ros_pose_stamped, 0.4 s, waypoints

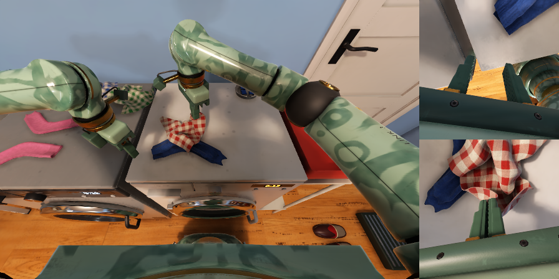R 514 49 957, 0 1 -100, 86 51 1, 2. L 382 242 944, -1 -1 -100, -47 -88 2, 44. Base. Head 0 54. Camera 167 0 1295, 58 0 -81, 0 -100 0
right_pose: {position: {x: 0.5139, y: 0.0495, z: 0.9572}, orientation: {x: -0.497, y: -0.868, z: -0.006, w: 0.004}}
right_gripper: {position: 0.0018}
left_pose: {position: {x: 0.3820, y: 0.2419, z: 0.9439}, orientation: {x: 0.970, y: -0.243, z: -0.002, w: 0.008}}
left_gripper: {position: 0.0442}
base: {forward: 0.0000, left: 0.0000, turn_left: 0.000}
head: {pan: 0.000, tilt: 0.948}

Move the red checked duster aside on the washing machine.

right_pose: {position: {x: 0.5224, y: 0.0106, z: 0.9760}, orientation: {x: -0.673, y: -0.739, z: -0.003, w: 0.005}}
right_gripper: {position: 0.0006}
base: {forward: 0.0001, left: 0.0000, turn_left: 0.000}
